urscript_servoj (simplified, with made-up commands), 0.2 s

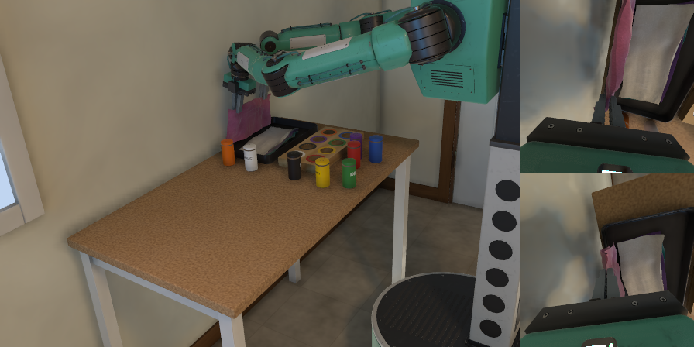R joints 73 7 -74 47 60 -79 -52, 809 -72 151, 22 0 -98, -98 0 -22, 2. L joints 72 10 -71 50 57 -80 -52, 808 95 152, 22 1 -97, -97 0 -22, 8. Torso joints 726. Base. Camera -401 1534 779, 56 -71 -43, -81 -59 -8
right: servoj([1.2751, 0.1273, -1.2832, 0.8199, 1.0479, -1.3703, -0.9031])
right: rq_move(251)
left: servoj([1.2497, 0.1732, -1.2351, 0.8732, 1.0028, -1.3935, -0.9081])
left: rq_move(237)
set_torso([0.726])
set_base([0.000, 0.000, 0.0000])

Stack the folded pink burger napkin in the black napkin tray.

right: servoj([1.2548, 0.1308, -1.2904, 0.8277, 1.0224, -1.3329, -0.8909])
right: rq_move(255)
left: servoj([1.2281, 0.1802, -1.2387, 0.8810, 0.9826, -1.3558, -0.8995])
left: rq_move(245)
set_base([0.000, 0.000, -0.0001])
